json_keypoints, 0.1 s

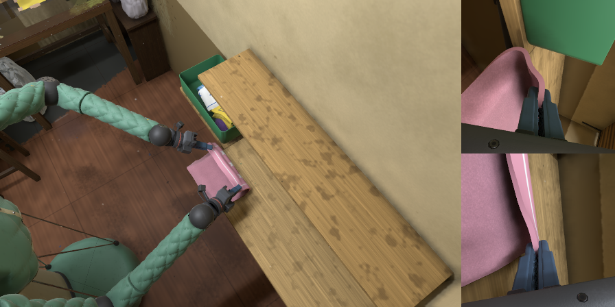R 844 -188 840, 87 21 -44, 43 11 90, 3. L 846 30 839, 72 -54 -44, 36 -26 90, 3. Base. Camera 595 -554 2079, 23 37 -90, 84 -55 -2
{"right": {"points": [739.6, -212.5, 893.1, 839.1, -188.9, 829.2, 849.2, -186.5, 850.2]}, "left": {"points": [759.3, 94.3, 892.5, 849.6, 26.8, 849.8, 841.4, 32.9, 829.0]}, "base": [0.0, 0.0, 0.000]}

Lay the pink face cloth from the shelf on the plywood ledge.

{"right": {"points": [723.3, -213.4, 885.9, 823.5, -189.7, 823.0, 833.9, -187.1, 845.6]}, "left": {"points": [743.1, 95.1, 886.6, 833.8, 27.3, 845.2, 825.9, 33.2, 824.5]}}
